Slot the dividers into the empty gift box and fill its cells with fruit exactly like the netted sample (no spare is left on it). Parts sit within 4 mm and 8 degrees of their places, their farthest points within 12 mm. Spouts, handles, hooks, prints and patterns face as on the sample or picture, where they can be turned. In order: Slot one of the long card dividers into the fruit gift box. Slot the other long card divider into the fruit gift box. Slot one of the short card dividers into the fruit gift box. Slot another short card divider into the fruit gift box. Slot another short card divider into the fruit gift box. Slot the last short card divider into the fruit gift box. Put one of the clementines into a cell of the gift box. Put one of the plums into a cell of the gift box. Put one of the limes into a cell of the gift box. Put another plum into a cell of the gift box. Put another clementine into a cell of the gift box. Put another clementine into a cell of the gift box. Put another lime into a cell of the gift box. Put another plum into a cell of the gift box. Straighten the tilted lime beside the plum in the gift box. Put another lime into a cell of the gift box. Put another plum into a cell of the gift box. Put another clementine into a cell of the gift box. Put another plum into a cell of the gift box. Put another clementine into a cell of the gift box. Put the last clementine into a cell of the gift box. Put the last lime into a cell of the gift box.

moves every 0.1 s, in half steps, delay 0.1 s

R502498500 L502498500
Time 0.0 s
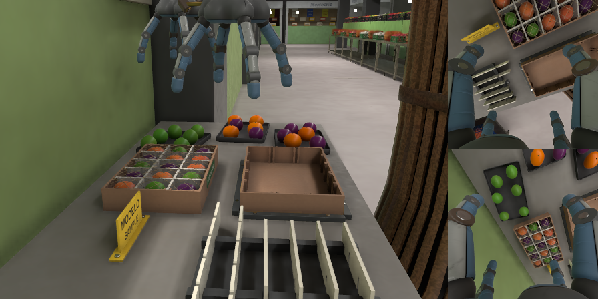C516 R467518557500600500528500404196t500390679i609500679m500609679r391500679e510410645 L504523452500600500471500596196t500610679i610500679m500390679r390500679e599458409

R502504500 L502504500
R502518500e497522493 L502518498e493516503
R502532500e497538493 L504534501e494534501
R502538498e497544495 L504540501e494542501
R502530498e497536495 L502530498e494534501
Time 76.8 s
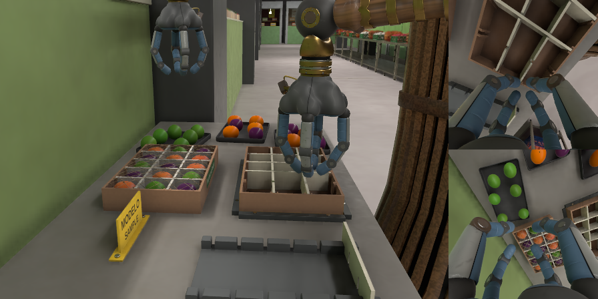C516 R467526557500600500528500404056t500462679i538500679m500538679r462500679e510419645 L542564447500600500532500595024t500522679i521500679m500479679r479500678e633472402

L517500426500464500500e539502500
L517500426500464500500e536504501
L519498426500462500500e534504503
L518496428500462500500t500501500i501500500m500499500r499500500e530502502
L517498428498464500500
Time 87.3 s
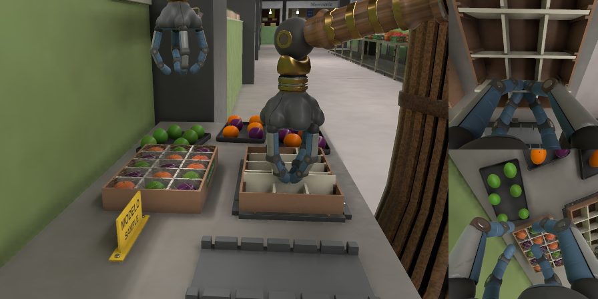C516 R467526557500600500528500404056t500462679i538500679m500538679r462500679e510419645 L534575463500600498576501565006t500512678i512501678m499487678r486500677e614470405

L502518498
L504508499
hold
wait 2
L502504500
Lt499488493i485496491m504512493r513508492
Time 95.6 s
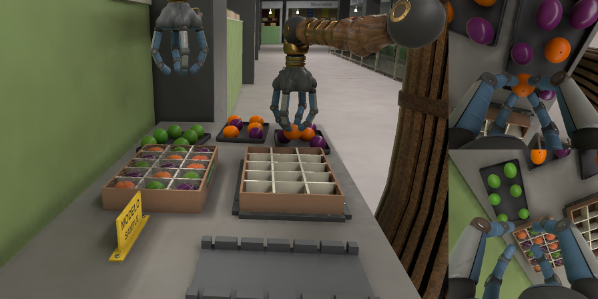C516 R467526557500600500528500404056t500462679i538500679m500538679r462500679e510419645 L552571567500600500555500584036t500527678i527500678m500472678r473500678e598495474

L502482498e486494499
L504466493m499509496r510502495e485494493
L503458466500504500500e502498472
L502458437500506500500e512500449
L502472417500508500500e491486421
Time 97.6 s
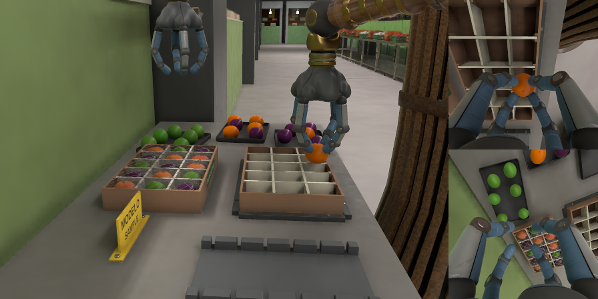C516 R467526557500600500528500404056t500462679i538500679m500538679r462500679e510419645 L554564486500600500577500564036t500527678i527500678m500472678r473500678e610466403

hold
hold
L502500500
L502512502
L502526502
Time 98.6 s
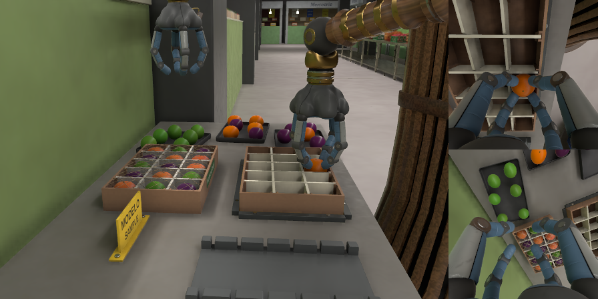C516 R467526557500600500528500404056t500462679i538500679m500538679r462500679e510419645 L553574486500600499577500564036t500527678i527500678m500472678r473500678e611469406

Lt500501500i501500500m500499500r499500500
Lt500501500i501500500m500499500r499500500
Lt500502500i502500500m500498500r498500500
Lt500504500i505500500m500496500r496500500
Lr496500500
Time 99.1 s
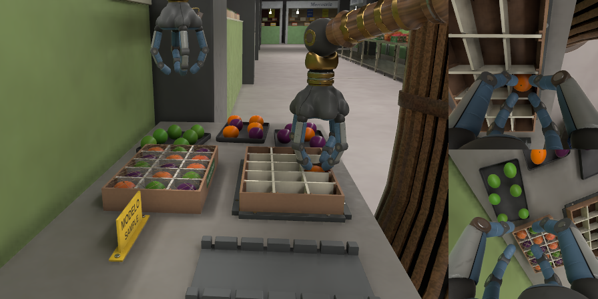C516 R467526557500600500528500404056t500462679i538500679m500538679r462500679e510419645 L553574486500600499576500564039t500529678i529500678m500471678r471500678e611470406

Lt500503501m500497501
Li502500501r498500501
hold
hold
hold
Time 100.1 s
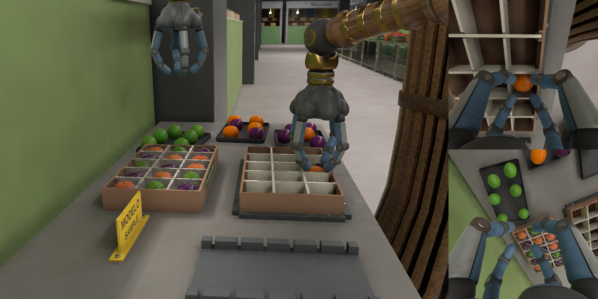C516 R467526557500600500528500404056t500462679i538500679m500538679r462500679e510419645 L553574486500600499576500564047t500533679i533500679m500467679r467500679e611470406

L506450520e487490495
L512444543e478498508
L520462573e473520531
L524488593e473538554
L527502601e472546566
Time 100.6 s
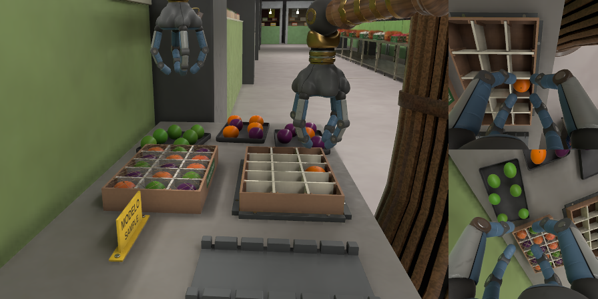C516 R467526557500600500528500404056t500462679i538500679m500538679r462500679e510419645 L556563498500600500577500564047t500533679i533500679m500467679r467500679e607470408

L526502603e476544571
L526502603
L529502602
L527502599
L527502599
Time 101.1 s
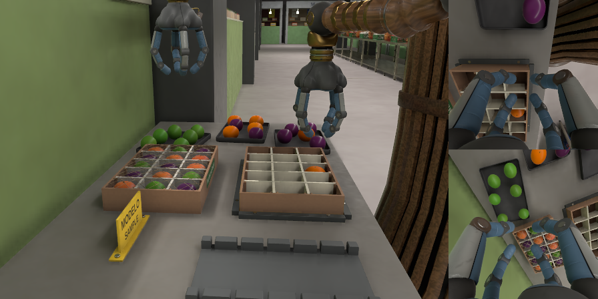C516 R467526557500600500528500404056t500462679i538500679m500538679r462500679e510419645 L562564526501600499576500564047t500533679i533500679m500467679r467500679e601482428

L527502599
L527502599e495532585
L528502595
L525502589
L519500567
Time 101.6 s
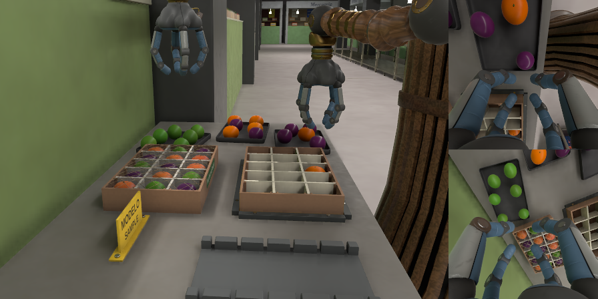C516 R467526557500600500528500404056t500462679i538500679m500538679r462500679e510419645 L569564553501600499576500564047t500533679i533500679m500467679r467500679e600492452

L512498541
L505498517
hold
hold
hold
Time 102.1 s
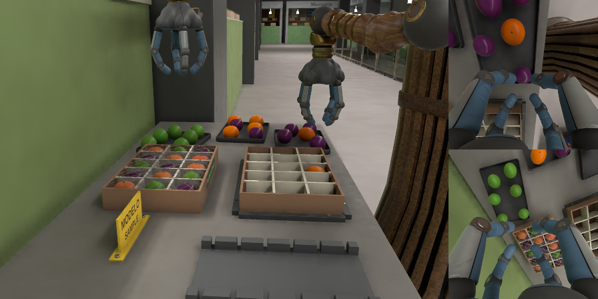C516 R467526557500600500528500404056t500462679i538500679m500538679r462500679e510419645 L571565561500600499576500564047t500533679i533500679m500467679r467500679e602495462

L502510498502502500500
L503524496502504500500
L501540496500508500500
L501550496500510500500e490496500
L503546496500510500500
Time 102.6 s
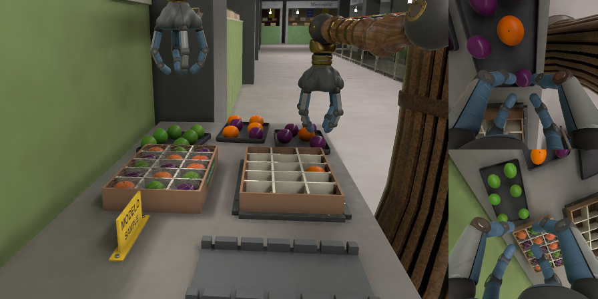C516 R467526557500600500528500404056t500462679i538500679m500538679r462500679e510419645 L570571561500600500579500561047t500533679i533500679m500467679r467500679e602495462

L503536496502508500500t500497500i497500500m500503500r504500500
L502522498t500494500i494500500m500508500r506500500
L502510498m500505500r506500500
Lt500494500i494500500m500506500r506500500
Lt500499499i498500499m500502499r502500499
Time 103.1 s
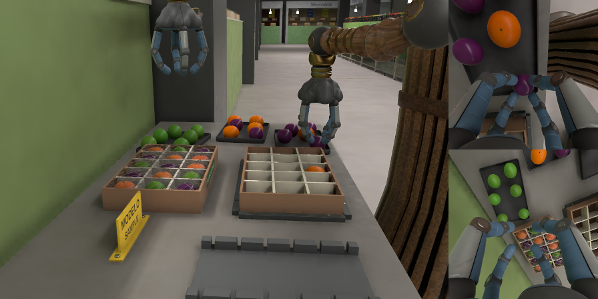C516 R467526557500600500528500404056t500462679i538500679m500538679r462500679e510419645 L570578560500600500582500558037t500528679i529500679m500472679r472500680e601495462

Lt500496498i494500497m500507497r506500497
L502502498t500493496i489501494m500511494r510500494
Lt500491496i487501494m500512494r512500494
Lt500492496
hold
L502496498
L502490498
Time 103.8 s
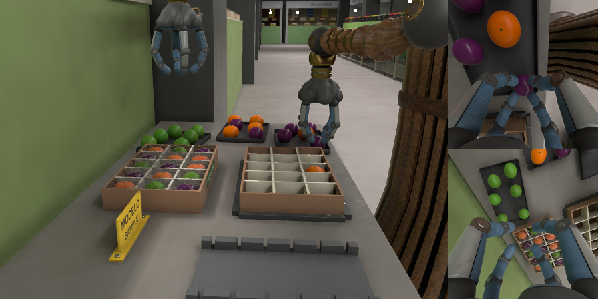C516 R467526557500600500528500404056t500462679i538500679m500538679r462500679e510419645 L570579560500600500582499558033t500527678i527500679m500474678r474500678e601495462

L502482498
L502468498
L502458498
L502470498
hold
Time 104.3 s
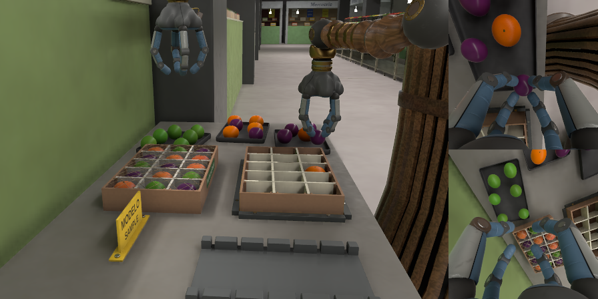C516 R467526557500600500528500404056t500462679i538500679m500538679r462500679e510419645 L570572560500600500582499558033t500527678i527500678m500474678r474500678e601495461

hold
hold
L502480500e489496502
L501462494
L495454464
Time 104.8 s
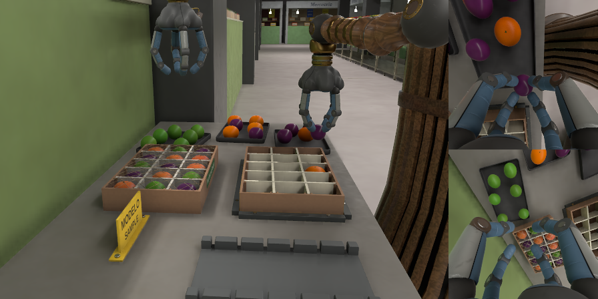C516 R467526557500600500528500404056t500462679i538500679m500538679r462500679e510419645 L570568561500600500582499557033t500527678i527500678m500474678r474500678e600494461

L488458430
L483474403498498500500e491470414
L482490388e495464405
L480498386498496500500e503462403
L480500388e509460404
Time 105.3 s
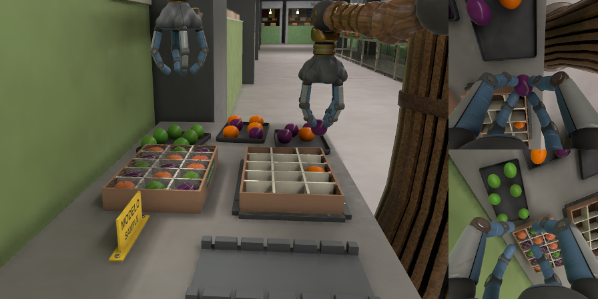C516 R467526557500600500528500404056t500462679i538500679m500538679r462500679e510419645 L566561538500600500581500558033t500527678i527500678m500474678r474500678e599488442

L482500386e513456407
L482498386498498498500e518454412
L482498388500496498500e523452417
L480500388e526450422
L480500386498498500500e527450426
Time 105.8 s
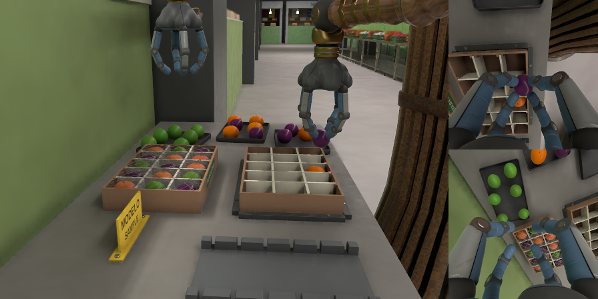C516 R467526557500600500528500404056t500462679i538500679m500538679r462500679e510419645 L561561508500600500580500561033t500527678i527500678m500474678r474500678e604476417

L482498388498496500500e528450432
L482498388
L480498388
L479498390500498500500
L479498390500496500500e530452453
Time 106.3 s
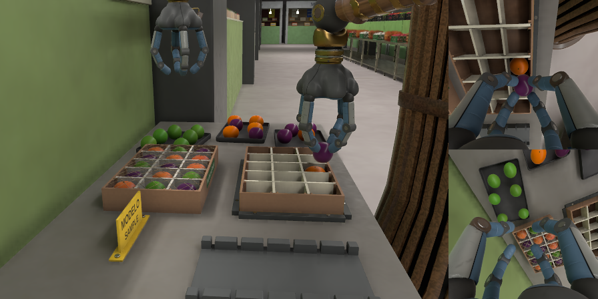C516 R467526557500600500528500404056t500462679i538500679m500538679r462500679e510419645 L555561477500600500578500562033t500527678i527500678m500474678r474500678e613462399

L481498390e525452458
L482500398498498500500e523460466
L488512430e514480482
L495522464500498500500i489502495r511501495e503496496
L500516490
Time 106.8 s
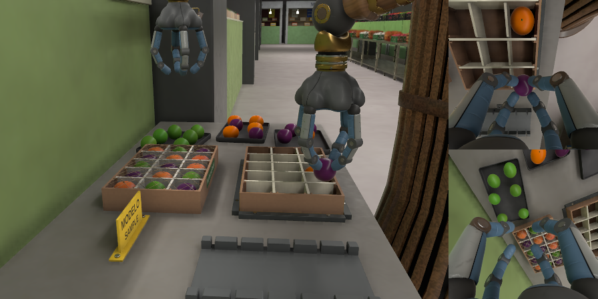C516 R467526556500600500528500404056t500462679i538500679m500538679r462500679e510419645 L550563453501600500577500564033t500527678i527500678m500474678r474500678e621452389

hold
hold
hold
hold
L502500500
hold
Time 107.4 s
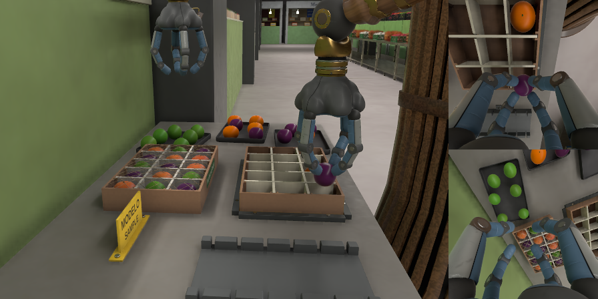C516 R467526557500600500528500404056t500462679i538500679m500538679r462500679e510419645 L550565452500600500577500564033t500527678i527500678m500474678r474500678e621452389

L502500502
hold
hold
hold
L502514500
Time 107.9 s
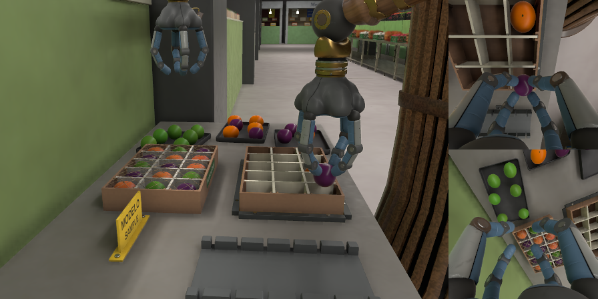C516 R467526557500600500528500404056t500462679i538500679m500538679r462500679e510419645 L550565452500600500577500564033t500527678i527500678m500474678r474500678e621452389

L502528500
L502534500
L502534500
L502524502
L502512500t500494497i492502496m500507497r508501496
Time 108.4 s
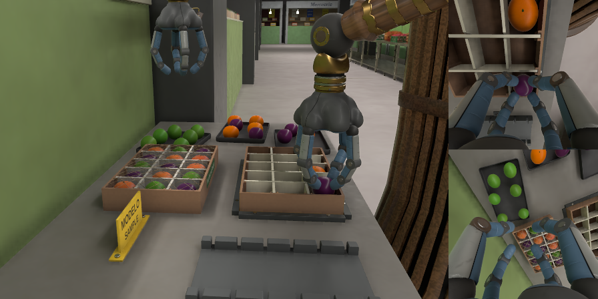C516 R467526557500600500528500404056t500462679i538500679m500538679r462500679e510419645 L550573452501600500577500564033t500527678i527500678m500474678r474500678e621456391

L502504500t500498499i497501499m500503499r503500499
Lt500501500i501500500m500499500r499500500
Lt500501500i501500500m500499500r499500500
Lt500502500i502500500m500498500r498500500
Lt500501500m500498500r498500500
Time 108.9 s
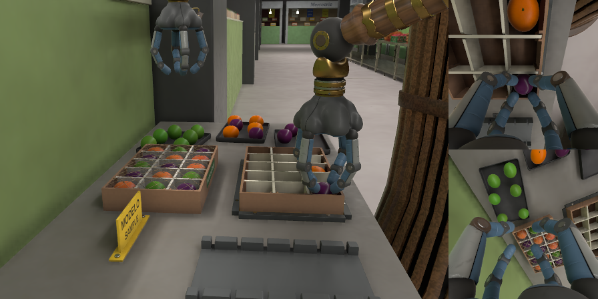C516 R467526557500600500528500404056t500462679i538500679m500538679r462500679e510419645 L550574452500600500577500564036t500528679i528500679m500473678r472500679e621457392

Lt500501500i502500500m500497500
Lt500501500r498500500
hold
hold
hold
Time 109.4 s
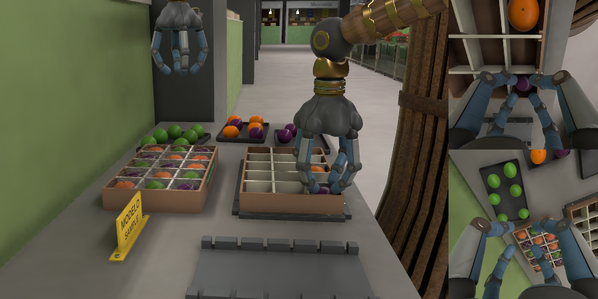C516 R467526557500600500528500404056t500462679i538500679m500538679r462500679e510419645 L550574452500600500577500564041t500530679i530500679m500470678r470500679e621457392

hold
hold
L502498500
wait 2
R502504500500506500500 L502482500
R502512500500512500500t500501500i499500500m500499500r501500500 L501464496t500501500i501500500m500499500
R502524498500520500500 L496446481e496466477
R502532498500528500500i499500500m500499500r501500500 L490436459t500502500i502500500m500498500r498500500e498452469
R503538496500534500500 L479450431t500501500e504452470
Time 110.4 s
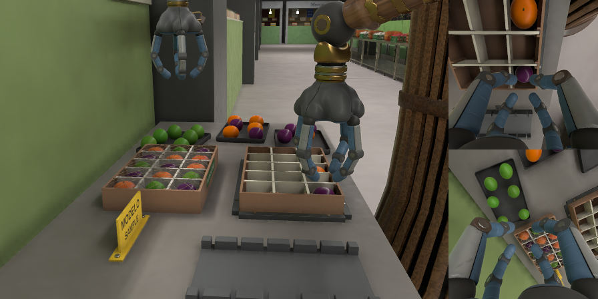C516 R467530556501600500517500401055t500463679i537500679m500537679r463500679e510421644 L549565449500600500577500564042t500531679i531500679m500469678r470500679e622453389

R501540496500536502500 L473472411t500502500i502500500m500498500r497500500e505458475
R503540496500536502500 L469484402e502462478
R503538496500536500500 L469484400t500502500i502500500m500498500e500464482
R502540498500536500500t500503499i495500499m500495499r505500499 L469482400e499466484
R502540498500534502500t500502500i498500500m500498500r502500500 L469482402t500502500i502500500m500497500r498500500e496472487
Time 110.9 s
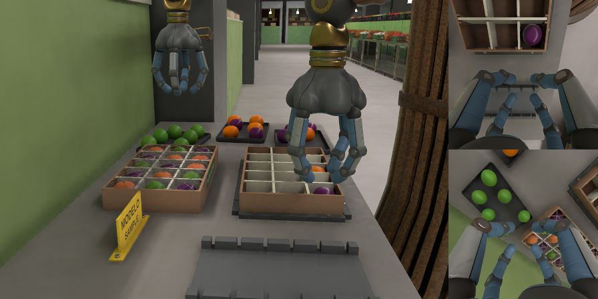C516 R467541555501600500483500401054t500463679i537500679m500537679r463500679e512430641 L542558424501600500577499564047t500534679i533500679m500467678r467500679e624441382

R502540500500534502500t500504498i495500498m500495498r505500498 L469482402e494476491
R502540498500536500500t500500501i501500501m500501501r499500501 L471482402t500502500i502500500r497500500e489476492
R500540498500536500500 L469482400i502500500e487478493
R500540498500536502500t500499501 L471484402t500502500i502500500m500498500e482482496
R500538500500536502500 L470482406i502500500e480486500
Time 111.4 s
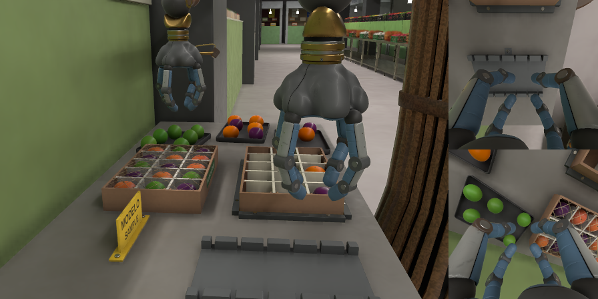C516 R467553554501600500451500413050t500465679i535500679m500535679r465500679e515440638 L533554397501600500577499564052t500536679i536500679m500464678r464500679e623434379

R502538500500534500500t500502499i498500499m500498499r502500499 L473482413e477490502
R502538498500534500500t500501500i499500500m500499500r501500500 L480486435e481494502
R502536498500532502500 L487492461e485496503
R502526500500524502500 L495494483
R502516502500514500500
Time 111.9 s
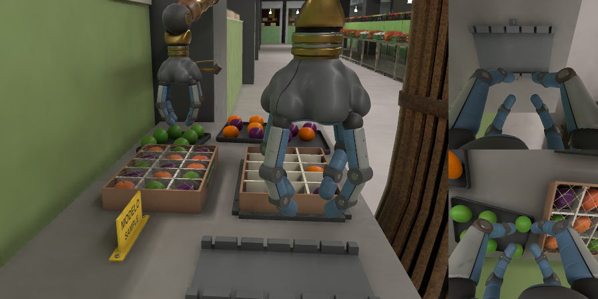C516 R467563553500600500426500432048t500466679i534500679m500534679r466500679e518448634 L527551378501600500577499564055t500537679i537500679m500463678r463500679e619431378

R502508502500506500500 L502498502
hold
hold
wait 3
R501498504 L501496506
hold
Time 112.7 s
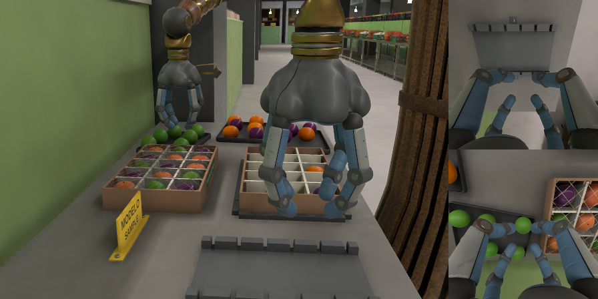C516 R467565553500600500423500436048t500466679i534500679m500534679r466500679e519450633 L527551378500600500577500564055t500537679i537500679m500463678r463500679e619431378

hold
hold
Re505512493
Re522534494
Re532550492 L504498503
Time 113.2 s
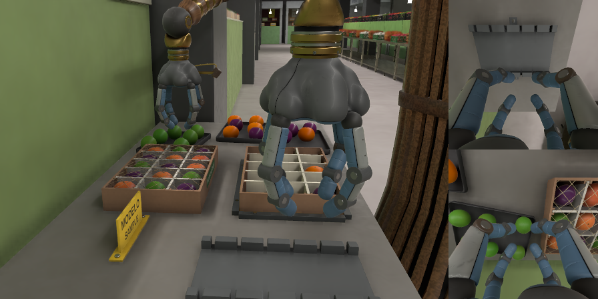C516 R467565554500600500423500436048t500466679i534500679m500534679r466500679e520451633 L527551379500600500577500564055t500537679i537500679m500463678r463500679e619430378

Re537554489
Re538554485
Re538552481
Re537550477
Re536546475
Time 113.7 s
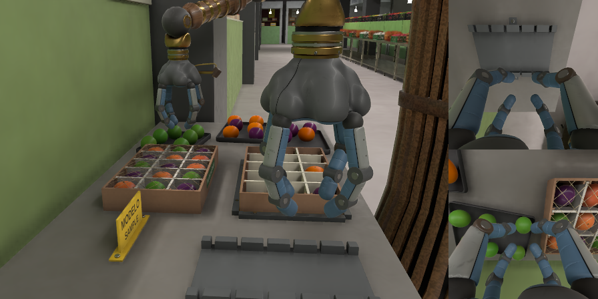C516 R467565554501600500424500435048t500466679i534500679m500534679r466500679e530465632 L527551379500600500577500564055t500537679i537500679m500463678r463500679e619430378

Re534544472
Re535542470
Re533540466
R502498500e532538464
Re530534463
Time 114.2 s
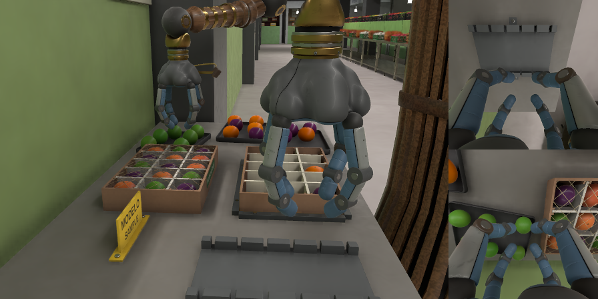C516 R467565554501600500424500436048t500466679i534500679m500534679r466500679e541477626 L527551379500600500577500564055t500537679i537500679m500463678r463500679e619430378

Re528530463
Re526528462
Re524524460
Re524522462
Re522518462
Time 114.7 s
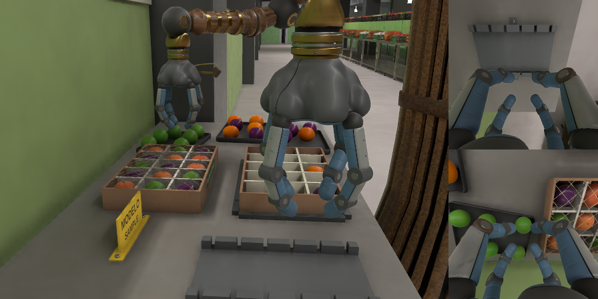C516 R467565554501600500424500436048t500466679i534500679m500534679r466500679e550486617 L527551379500600500577500564055t500537679i537500679m500463678r463500679e619431378

Re520518461
Re518514463
Re515512464
Re513510466
R502500502e513508468
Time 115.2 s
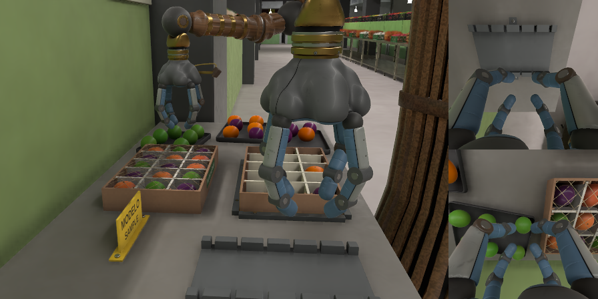C516 R467565554501600500424500436048t500466679i534500679m500534679r466500679e557492607 L527551379500600500577500564055t500537679i537500679m500463678r463500679e619430378

Re511508467
Re508506469
hold
R502498502
hold
